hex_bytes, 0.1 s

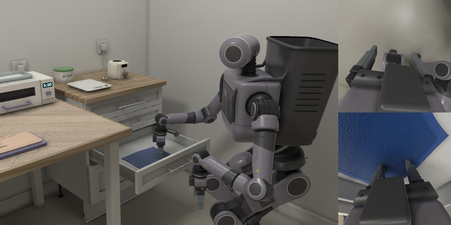R -28 874 1807, -1 100 0, 1 0 100, 60. L 151 869 1339, 0 100 0, -4 0 100, 94. Camera 1324, 1 33 95, 100 -2 0

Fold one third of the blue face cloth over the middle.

7FF8027C78008007FF5D58007FF8008008007FF000
